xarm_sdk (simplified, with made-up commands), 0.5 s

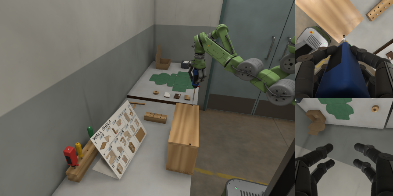R 641 -592 537, 67 -47 -58, 30 88 -36, 40, tips 19 -28 146, 18 28 147, -18 28 147, -18 -28 147. L 598 -144 427, -1 -1 -100, 72 -70 0, 21, tips 19 18 145, 18 -19 145, -18 -17 145, -18 17 145. Base. Camera 600 948 916, 25 -82 -51, -96 -29 -1
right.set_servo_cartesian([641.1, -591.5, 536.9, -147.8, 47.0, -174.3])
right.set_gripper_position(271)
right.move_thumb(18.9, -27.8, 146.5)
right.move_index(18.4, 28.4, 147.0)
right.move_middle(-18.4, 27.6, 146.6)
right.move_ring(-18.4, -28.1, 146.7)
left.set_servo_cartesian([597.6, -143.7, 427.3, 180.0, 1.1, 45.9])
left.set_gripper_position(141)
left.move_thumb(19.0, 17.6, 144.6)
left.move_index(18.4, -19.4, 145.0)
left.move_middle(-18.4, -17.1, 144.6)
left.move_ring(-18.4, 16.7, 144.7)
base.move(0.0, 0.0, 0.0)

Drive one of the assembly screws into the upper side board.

right.set_servo_cartesian([641.1, -591.3, 537.0, -147.7, 47.1, -174.2])
right.move_thumb(18.8, -28.7, 146.2)
right.move_index(18.4, 28.3, 147.0)
right.move_middle(-18.4, 28.5, 146.7)
right.move_ring(-18.4, -28.4, 146.7)
left.set_servo_cartesian([598.4, -143.1, 421.4, 180.0, 1.1, 45.9])
left.set_gripper_position(38)
left.move_thumb(17.0, -14.6, 126.4)
left.move_index(21.4, 29.6, 106.0)
left.move_middle(-14.4, 26.9, 114.6)
left.move_ring(-14.4, -27.3, 115.6)
base.move(-0.2, 0.0, 0.0)
